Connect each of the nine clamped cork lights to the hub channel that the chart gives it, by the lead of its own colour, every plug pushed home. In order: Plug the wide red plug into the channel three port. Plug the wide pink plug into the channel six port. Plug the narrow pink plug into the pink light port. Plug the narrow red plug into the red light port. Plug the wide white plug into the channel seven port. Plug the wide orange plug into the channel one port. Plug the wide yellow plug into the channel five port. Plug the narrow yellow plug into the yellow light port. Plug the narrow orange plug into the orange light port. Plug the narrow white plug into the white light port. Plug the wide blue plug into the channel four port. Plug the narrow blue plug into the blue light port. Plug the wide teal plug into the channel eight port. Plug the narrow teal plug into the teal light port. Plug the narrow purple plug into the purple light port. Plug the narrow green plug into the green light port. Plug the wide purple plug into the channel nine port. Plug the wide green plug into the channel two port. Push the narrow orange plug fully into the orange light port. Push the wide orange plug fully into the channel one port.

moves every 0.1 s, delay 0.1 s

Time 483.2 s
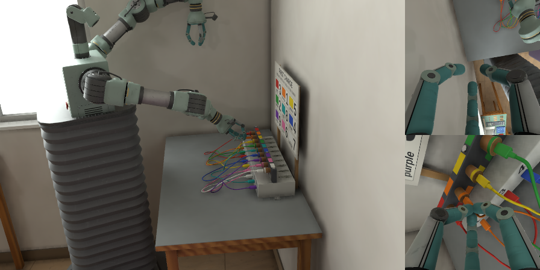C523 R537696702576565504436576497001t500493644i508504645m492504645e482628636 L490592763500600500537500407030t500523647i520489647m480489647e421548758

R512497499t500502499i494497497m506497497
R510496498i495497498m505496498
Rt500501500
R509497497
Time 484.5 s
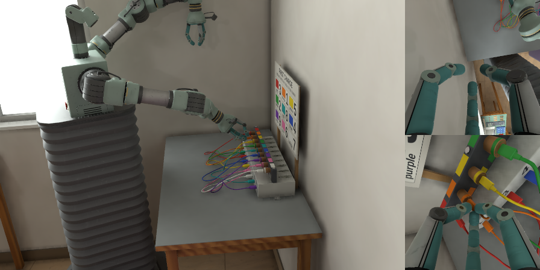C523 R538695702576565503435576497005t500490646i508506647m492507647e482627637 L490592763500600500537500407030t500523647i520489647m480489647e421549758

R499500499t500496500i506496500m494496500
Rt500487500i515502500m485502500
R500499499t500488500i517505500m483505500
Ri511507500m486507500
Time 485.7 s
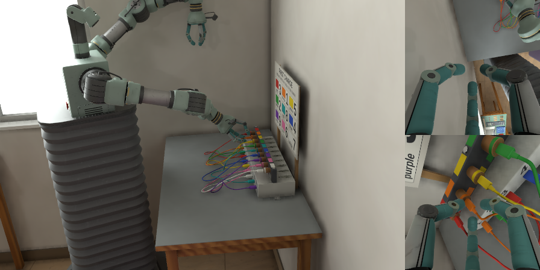C523 R537695702577564503436577497030t500477646i520511646m480512646e483627637 L490592763500600500537500407030t500523647i520489647m480489647e420548758

R478481503t500499500i501501500m499500500
R471483511
R466488519
R464500525
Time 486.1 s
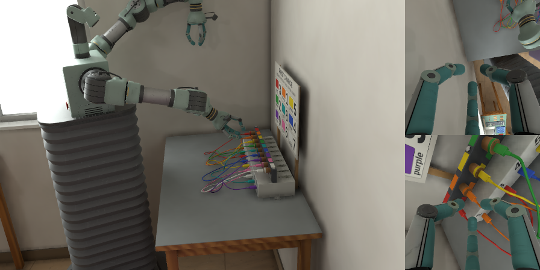C523 R530690704577564503436577498032t500476646i521512646m479512646e483625638 L490592763500600500537500407030t500523647i520489647m480489647e420548758

R466513526
R473528520
R483536513
R495539505
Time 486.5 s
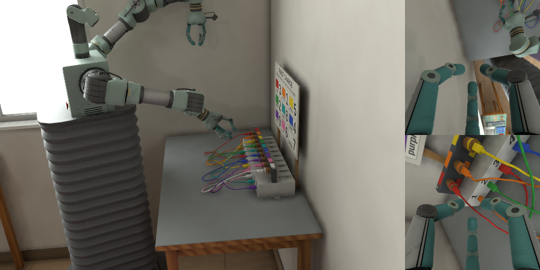C523 R521697712577564503436577497032t500476646i521512646m479512646e479631645 L490592763500600500537500407030t500523647i520489647m480489647e421548758

R505536502
R510530500
R511524501
R509516501
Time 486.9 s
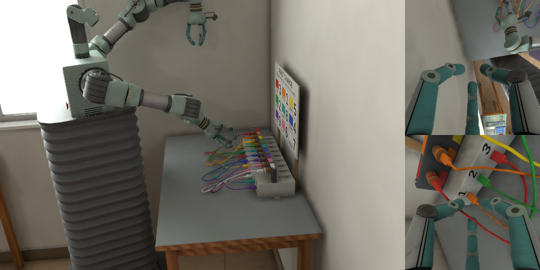C523 R524708713577564502436577498032t500476646i521512646m479512646e476637648 L490592763500600500537500407030t500523647i520489647m480489647e421548758

R506511501
R503505501
R501502500
hold
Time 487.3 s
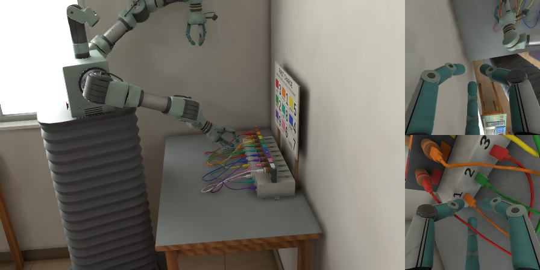C523 R526711713577564503436577498032t500476646i521512646m479512646e474639650 L490592763500600500537500407030t500523647i520489647m480489647e420548758

hold
hold
R502501499
R504504500t500503499i496498499m504498499
R506506500t500501500i499499500m501500500
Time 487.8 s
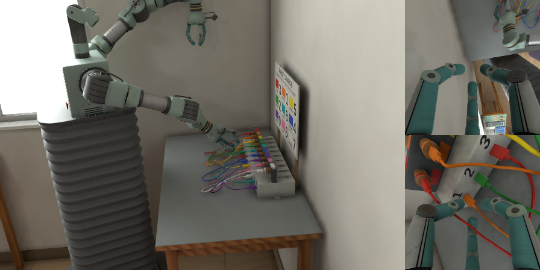C523 R527712713577564503436577498029t500477646i520512646m481511646e474639650 L490592763500600500537500407030t500523647i520489647m480489647e420548758

R507507500t500504499i496497499m504498499
R505505500t500502501i499499501m501499501
Rt500510501i492495501m508495501
Rt500507500i495497500m505497500
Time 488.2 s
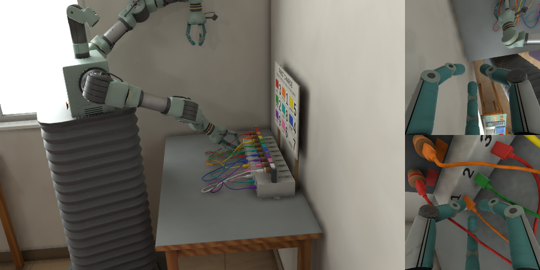C523 R528714713577564503436577498023t500481647i517510647m483510647e473640652 L490592763500600500537500407030t500523647i520489647m480489647e420548758

Rt500508496i489494495m511494495
Rt500503500i497498500m503499500
Rt500503499i496498498m504498498
Rt500509497i490494495m510494495
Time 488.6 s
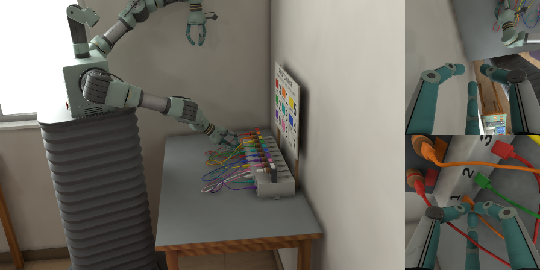C523 R528714714577564503436577498007t500488646i510506645m490506645e473640652 L490592763500600500537500407030t500523647i520489647m480489647e420548758

Rt500501501i500500501m500500501
Rt500502500i497498499m503498499
Ri496499499m503499499
Rt500503499i495498498m505498498
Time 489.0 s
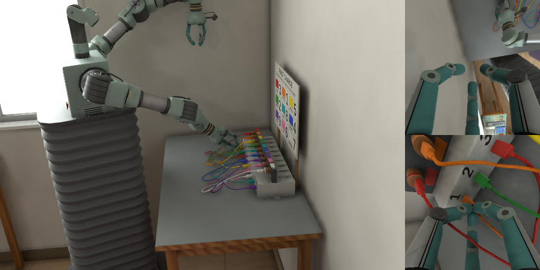C523 R528714714577564503436577498003t500491645i509504645m491504645e473640652 L490592763500600500537500407030t500523647i520489647m480489647e420548758

R501498498
R505497498t500502499
R511495497t500497502i501501502m499501502
R515494496i502501502m498501502
R516494495i502501502
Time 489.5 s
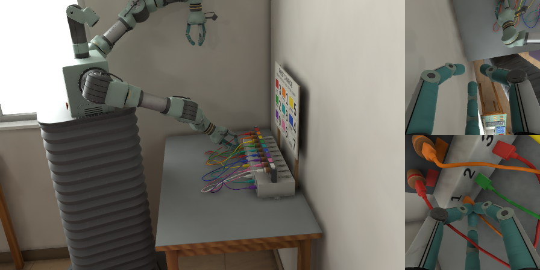C523 R529714714576565503436576497006t500491646i510507647m490507647e473640652 L490592763500600500537500407030t500523647i520489647m480489647e421548758

R515494495
R514495495t500499500i500497500
R513495495500501499500i500495500m501494500
Rt500499500
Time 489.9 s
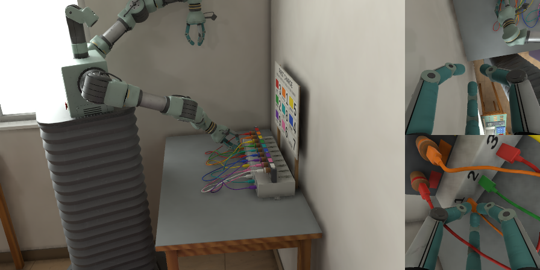C523 R530713714576565504435576497011t500489647i510511647m490511648e473639652 L489592763500600500537500407030t500523647i520489647m480489647e421549758

Rt500499500i499493499m502492499
Ri499492499m502491498
Ri499491499m502490498
Ri498490499
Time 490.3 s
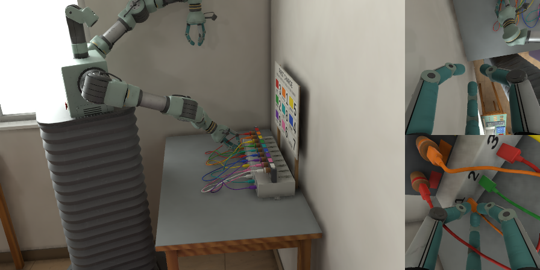C523 R530713714575566504434575498011t500489647i510511648m490511648e474639651 L489592763500600500537500407030t500523647i520489647m480489647e421549758

Rt500504500i500492499m501491498
Rt500505500i500494499m501494499
R514498495t500505500i500495499
Rt500505500m501495499
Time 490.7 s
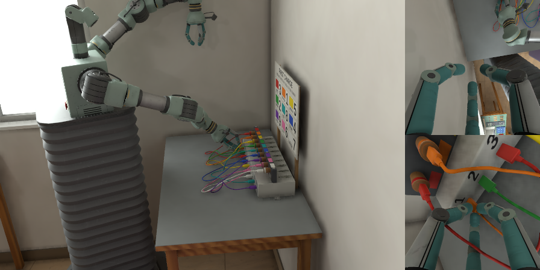C523 R530713714575566504434575498009t500493647i510511647m490512648e474639652 L489592763500600500537500407030t500523647i520489647m480489647e421549758

R514498494t500505500
R515498494t500505500i500494499m500494499
Rt500502498i497492497m504492497
Rt500505496i492489495m508489495
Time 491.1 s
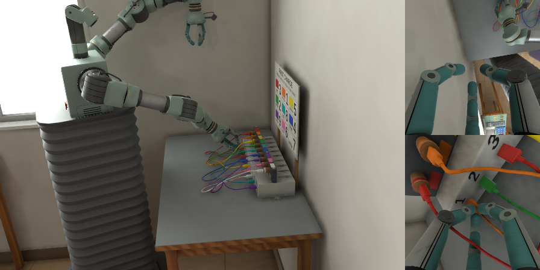C523 R531713714575566504434575498007t500498647i510513647m489513647e474639652 L489592763500600500537500407030t500523647i520489647m480489647e421549758

Rt500504497
Rt500503499i492489496
Rt500501500
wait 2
R516497494
R517496494
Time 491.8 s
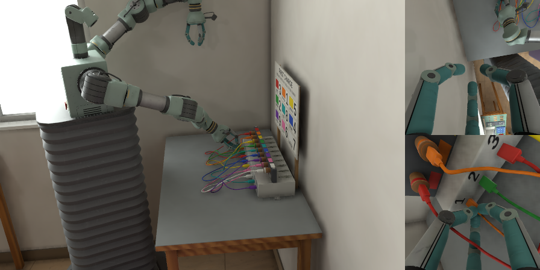C523 R531713714575566504434575498007t500502644i510512647m489512647e474639652 L489592763500600500537500407030t500523647i520489647m480489647e421549758

R518495494
R519495493
hold
hold
hold
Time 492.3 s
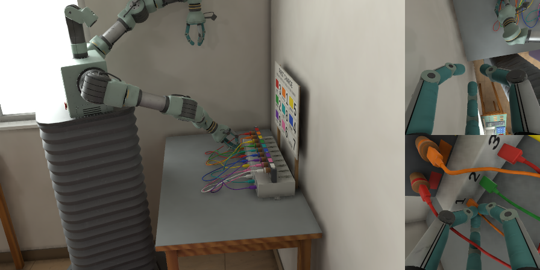C523 R531713714574567504433574497008t500502644i510513647m489513647e474639652 L489592763500600500537500407030t500523647i520489647m480489647e421549758

R513497495t500499500i492491496m509491496
R508499496t500494501i494493497m507492497e498499505
R503501497t500489502i497494499m503491499
R499503498t500489503i498495500m502492500
R496503498t500491502i498494499m503494499
